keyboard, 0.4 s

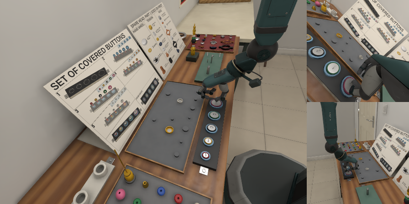R 181 441 458, 0 100 0, -95 0 31, 11, tips 18 27 112, 18 62 108, 6 43 74. Camera 474, -8 68 73, 99 12 0

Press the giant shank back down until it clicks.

> d19 r49 w12 k1 e2 l2 z21 thumb -3 -12 -3 index -2 18 1
